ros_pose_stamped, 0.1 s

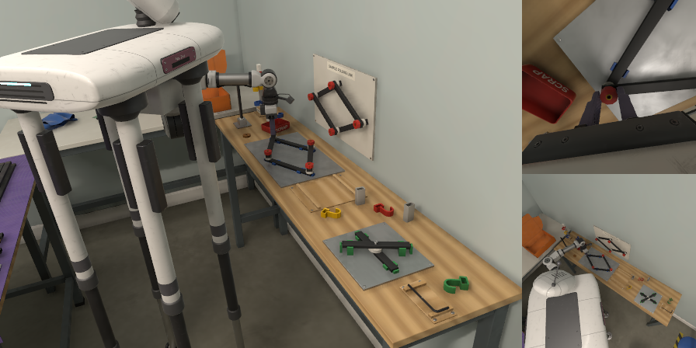R 722 -109 51, 0 -1 -100, -92 -39 1, 29. Base. Camera -803 -767 723, 80 38 -47, 39 -92 -9
pose: {position: {x: 0.7222, y: -0.1088, z: 0.0512}, orientation: {x: 0.834, y: -0.551, z: 0.001, w: 0.004}}
gripper: {position: 0.0289}
base: {forward: 0.0000, left: 0.0000, turn_left: 0.000}

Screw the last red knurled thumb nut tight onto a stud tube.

pose: {position: {x: 0.7227, y: -0.1095, z: 0.0503}, orientation: {x: 0.673, y: -0.740, z: 0.008, w: 0.005}}
gripper: {position: 0.0000}
base: {forward: -0.0002, left: -0.0002, turn_left: 0.000}
